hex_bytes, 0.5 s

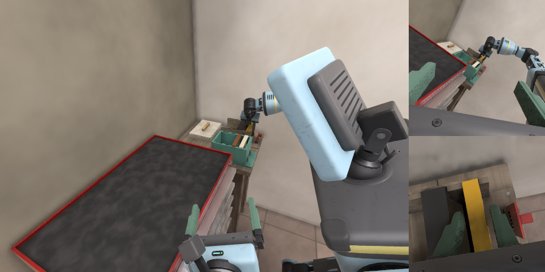R 295 604 1086, 22 85 48, 91 0 -41, 36. L 33 340 251, 11 7 99, 96 -28 -8, 110. Base. Camera 1523, -1 53 85, 100 2 0

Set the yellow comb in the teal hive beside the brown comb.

7F97FD80B800800800F88800800800800800800000800800800
